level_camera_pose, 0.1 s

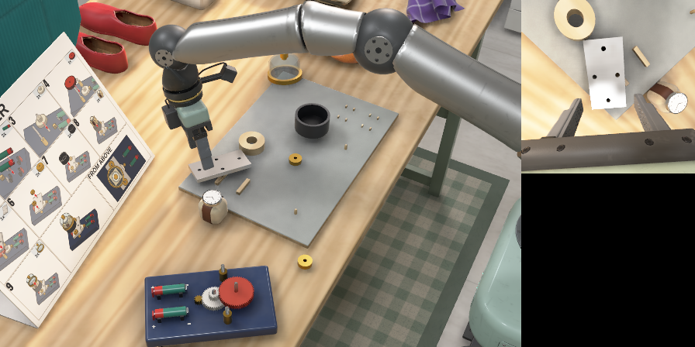R -112 964 972, 17 97 -15, 37 -20 -90, 71. Base. Camera 1027, 0 73 69, 100 0 0
R472741493517597485537480410071 B500500500

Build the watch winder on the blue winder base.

R472743493
